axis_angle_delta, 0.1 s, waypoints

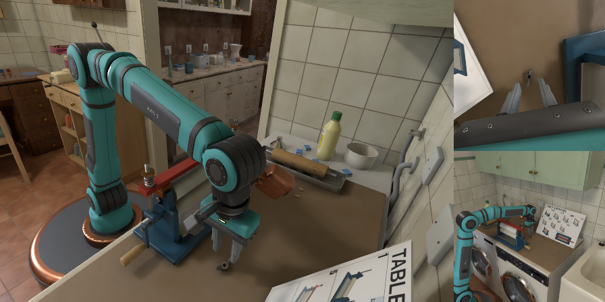R 618 -424 75, 0 0 -100, -87 49 0, 36. Base. Camera 626 -764 510, -6 87 -49, 99 10 7

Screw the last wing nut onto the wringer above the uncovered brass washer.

position: 0.0 0.0 0.0
base: 0.0 0.0 0.0
